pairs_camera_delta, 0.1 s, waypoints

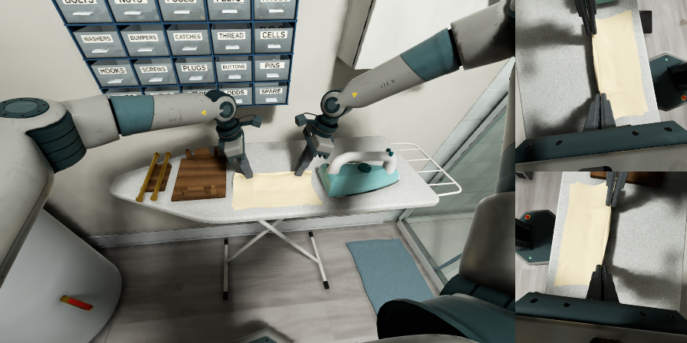R 141 0 713, -27 70 66, -7 -70 71, 2. L -30 8 704, 26 68 69, 7 70 -71, 2. Base. Camera 1422, 0 -71 -71

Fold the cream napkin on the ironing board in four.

R: position x=-2 y=-4 z=+24 rotation rx=+0.3 ry=-0.4 rz=+0.0 grip=+14 | L: position x=-1 y=-4 z=+24 rotation rx=+0.4 ry=+0.0 rz=+0.5 grip=+14 | base forward=+0 left=+0 turn_left=+0.0
